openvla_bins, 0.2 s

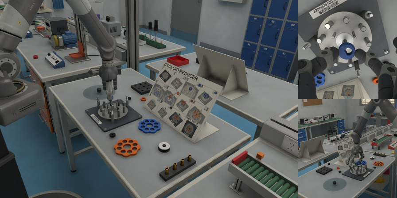R -213 -24 1263, -2 87 49, -14 -48 86, 30, tips 0 -29 176, 30 95 176, 0 25 178, -30 95 176. Base. Camera 722, 2 -87 -48

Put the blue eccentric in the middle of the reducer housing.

136 140 129 128 129 129 25 128 128 128 128 128 128 128 128 128 128 128 128 128 128 128
